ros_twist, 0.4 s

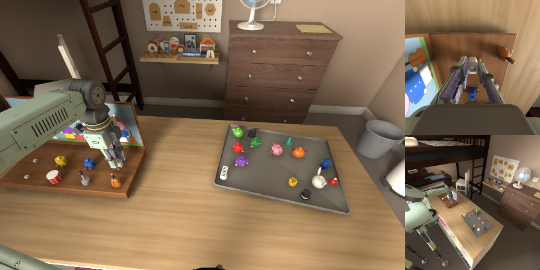R 634 329 865, 0 0 -100, -100 1 0, 21. Base. Head 5 42. Camera 239 7 1353, 74 6 -67, 9 -100 0

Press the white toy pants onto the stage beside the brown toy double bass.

twist: {linear: {x: 0.000, y: 0.002, z: -0.034}, angular: {x: 0.00, y: 0.00, z: 0.00}}
gripper: {position: 0.012}
cmd_vel: {linear: {x: 0.000, y: 0.000}, angular: {z: 0.000}}
head: {pan: 0.00, tilt: 0.00}
